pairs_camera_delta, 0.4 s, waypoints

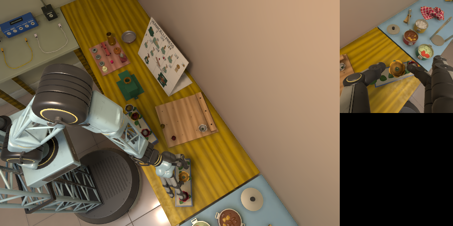R 61 293 1101, 64 50 59, -31 86 -39, 56, tips 0 -41 176, 30 103 174, 0 38 178, -30 104 172. Base. Camera 1401, -4 -39 -92

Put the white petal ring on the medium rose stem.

position x=+53 y=-125 z=+30 rotation rx=-0.2 ry=-7.9 rz=-12.5 grip=+13 thumb thumb_x=+0 thumb_y=-6 thumb_z=+0 index index_x=+0 index_y=+17 index_z=-12 middle middle_x=+0 middle_y=+7 middle_z=+0 ring ring_x=+0 ring_y=+19 ring_z=-15 | base forward=+0 left=+0 turn_left=+0.0
